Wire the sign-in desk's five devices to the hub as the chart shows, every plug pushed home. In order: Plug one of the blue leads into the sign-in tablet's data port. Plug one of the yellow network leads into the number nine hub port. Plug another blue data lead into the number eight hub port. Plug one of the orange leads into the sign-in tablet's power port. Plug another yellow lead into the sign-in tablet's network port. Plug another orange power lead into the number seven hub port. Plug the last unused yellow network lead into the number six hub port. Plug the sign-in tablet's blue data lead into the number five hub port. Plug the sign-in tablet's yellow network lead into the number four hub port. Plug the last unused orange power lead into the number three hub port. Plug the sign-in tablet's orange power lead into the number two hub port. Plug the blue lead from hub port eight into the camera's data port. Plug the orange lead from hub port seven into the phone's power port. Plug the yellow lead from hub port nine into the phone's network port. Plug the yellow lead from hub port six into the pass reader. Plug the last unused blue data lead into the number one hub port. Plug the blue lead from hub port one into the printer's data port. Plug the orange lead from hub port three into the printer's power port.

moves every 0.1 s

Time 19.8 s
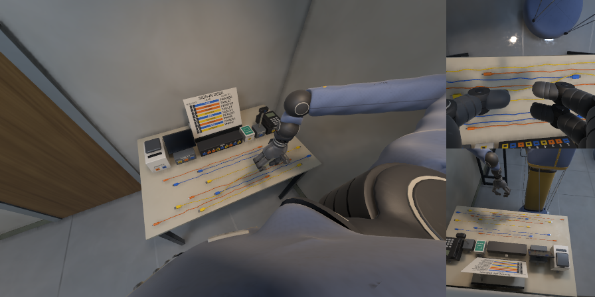C552 R558664349492600496406491468026t500475659i515524660m485523660e666551339

R499496502501498498500
R500497502501498498500
R500497502
R500496501501499498500
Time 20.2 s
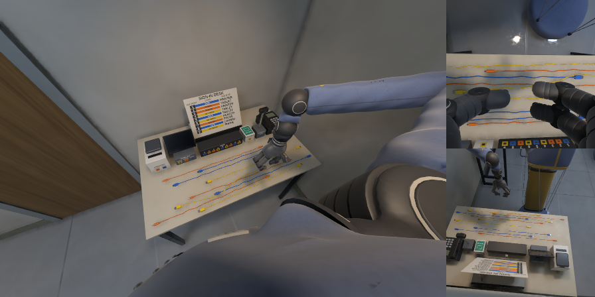C552 R558664350494600497406494466026t500475659i515524660m485523660e665551341

R501496501501498498500
R500497502
R500497502501499499500
R500497501501499498500
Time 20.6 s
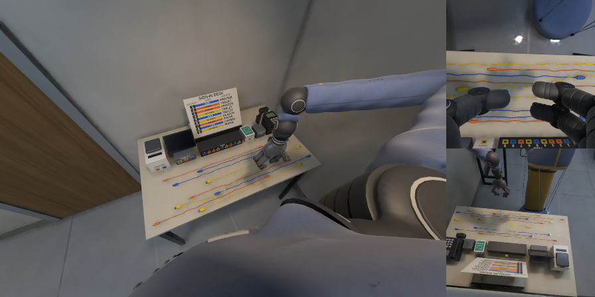C552 R558663352496600498407496463026t500475659i515524660m485523660e664550343

R500496501501499498500
R500497501
R500497500501499499500
R501497500
